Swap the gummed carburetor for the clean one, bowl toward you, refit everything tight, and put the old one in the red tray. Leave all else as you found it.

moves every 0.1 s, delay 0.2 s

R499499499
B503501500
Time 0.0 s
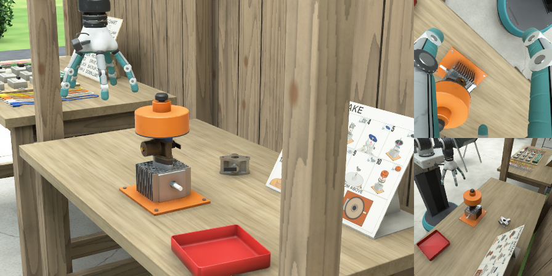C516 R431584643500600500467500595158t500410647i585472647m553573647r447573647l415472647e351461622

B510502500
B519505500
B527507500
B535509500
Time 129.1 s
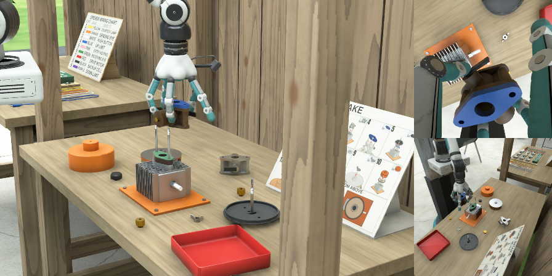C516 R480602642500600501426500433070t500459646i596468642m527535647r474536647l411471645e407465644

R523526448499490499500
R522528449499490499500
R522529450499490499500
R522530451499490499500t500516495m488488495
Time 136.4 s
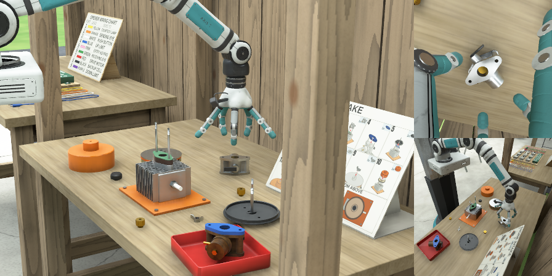C516 R519638717499600499506501600098t500443646i607465634m534547647r466546647l387463629e443516681

R499498499
hold
R500499499500500500500
R500499499
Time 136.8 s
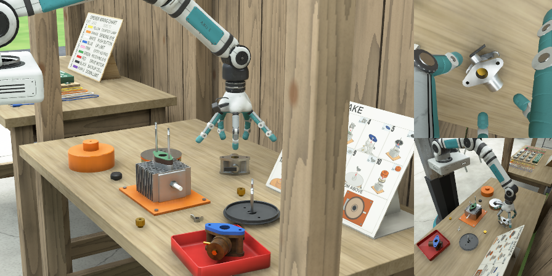C516 R519640718500600500501500600098t500443646i607465634m534547647r466546647l387463629e443518681

R500503498
R500512498
R500521498
R500526498
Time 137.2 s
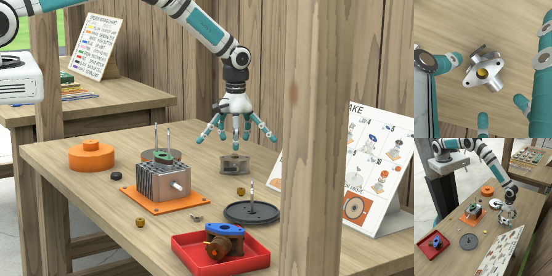C516 R519641718500600500501500600098t500443646i607465634m534547647r466546647l387463629e444519681

R500526498
R499523499
R499518499
R499514499
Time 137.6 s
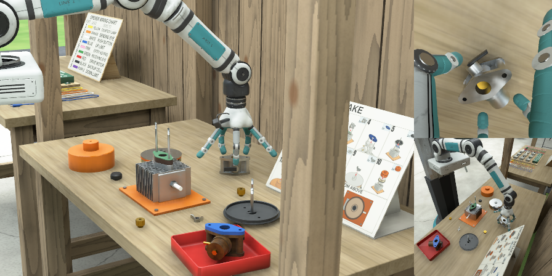C516 R519654717500600500501500600098t500443646i607465634m534547647r466546647l387463629e446529682

R499509499
hold
hold
hold
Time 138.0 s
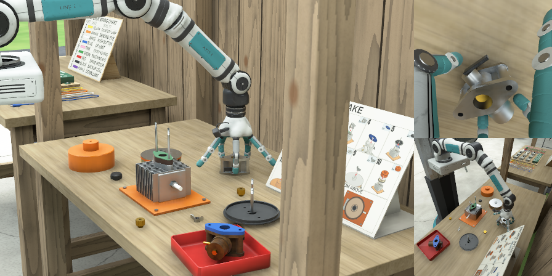C516 R519658717500600500501500600098t500443646i607465634m534547647r466546647l387463629e446533683

hold
R499499498
R500499497
hold
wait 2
